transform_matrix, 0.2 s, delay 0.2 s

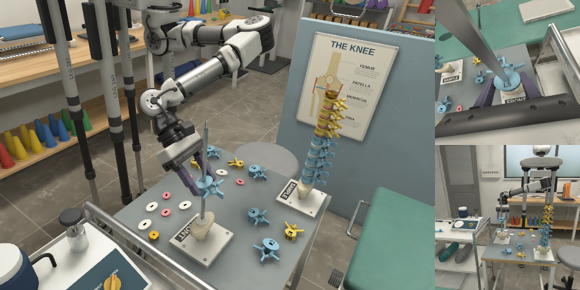R 665 -335 929, 69 0 -72, 0 -100 0, 52. Base. Camera 978 -779 1407, -44 70 -56, 83 56 5
matrix: 0.725 0.000 0.689 0.665 -0.003 -1.000 0.003 -0.335 0.689 -0.004 -0.725 0.929; gripper: 0.052
base: 0.000 0.000 0.000

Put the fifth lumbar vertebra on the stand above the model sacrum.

matrix: 0.727 0.000 0.687 0.667 -0.002 -1.000 0.002 -0.335 0.687 -0.003 -0.727 0.846; gripper: 0.049
